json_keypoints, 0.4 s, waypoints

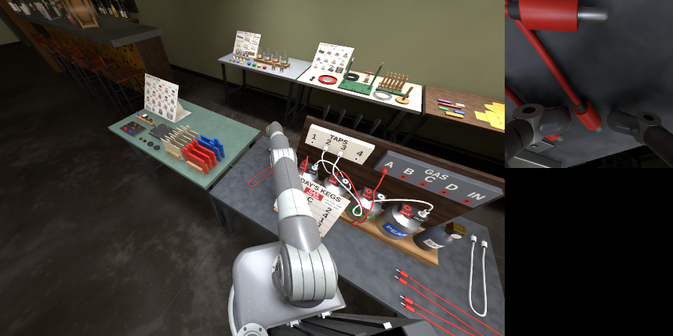R 809 -260 769, 2 -39 -92, 100 3 1, 33, tips 0 -29 157, 30 126 156, 0 27 160, -30 123 159. Base. Camera 14 142 1669, 62 -12 -77, -19 -98 0
{"arm": {"points": [806.9, -212.5, 879.7, 782.5, -260.6, 769.2, 835.7, -259.0, 769.6], "thumb": [0.0, -29.1, 157.4], "index": [30.3, 125.6, 156.2], "middle": [0.0, 27.5, 160.2], "ring": [-30.3, 122.7, 158.8]}, "base": [0.0, 0.0, 0.000]}

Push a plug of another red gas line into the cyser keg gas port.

{"arm": {"points": [806.1, -212.5, 872.9, 784.8, -260.2, 762.5, 830.6, -258.8, 762.5], "thumb": [0.0, -24.7, 158.3], "index": [30.3, 125.4, 156.2], "middle": [0.0, 23.0, 160.2], "ring": [-30.3, 125.0, 157.2]}}
